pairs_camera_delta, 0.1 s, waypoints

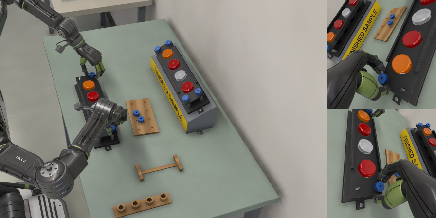R -195 70 1619, -5 72 69, 20 -67 72, 33, tips 15 23 124, 24 71 125, 6 71 125, -10 40 66, -21 40 59. L -307 -149 1838, -5 71 70, -95 -25 18, 33, tips 15 -22 124, 23 -71 125, 6 -71 126, -10 -40 66, -21 -39 59. Base. Camera 1261, 5 -72 -70

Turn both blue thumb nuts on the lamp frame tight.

R: position x=+0 y=+0 z=+1 rotation rx=+1.3 ry=-18.0 rz=-17.2 grip=+1 thumb thumb_x=+0 thumb_y=-1 thumb_z=+0 index index_x=+0 index_y=-1 index_z=+0 middle middle_x=+0 middle_y=+0 middle_z=+0 ring ring_x=+0 ring_y=+0 ring_z=-2 little little_x=+0 little_y=+0 little_z=+0 | L: position x=+0 y=+1 z=-1 rotation rx=+1.1 ry=-17.0 rz=-16.1 grip=+1 thumb thumb_x=-1 thumb_y=+1 thumb_z=+0 index index_x=+0 index_y=+0 index_z=+0 middle middle_x=+0 middle_y=+0 middle_z=-1 ring ring_x=+0 ring_y=+0 ring_z=-1 little little_x=+0 little_y=+0 little_z=-1 | base forward=+0 left=+0 turn_left=+0.0
